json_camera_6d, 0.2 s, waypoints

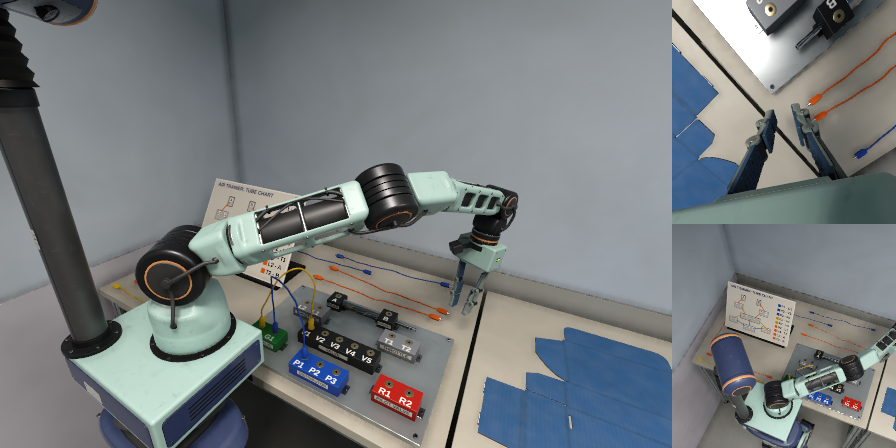R 329 206 841, -15 92 36, -59 -38 71, 28. Base. Camera 617, 2 -92 -39
{"arm": {"position": [0.329, 0.206, 0.841], "rotation": [-0.793, 0.108, -0.599, -0.590, -0.379, 0.713], "gripper": 0.028}, "base": [0.000, 0.000, 0.000]}

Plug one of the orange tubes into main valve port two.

{"arm": {"position": [0.320, 0.208, 0.849], "rotation": [-0.589, 0.093, -0.803, -0.787, -0.291, 0.544], "gripper": 0.028}, "base": [0.000, 0.000, 0.000]}
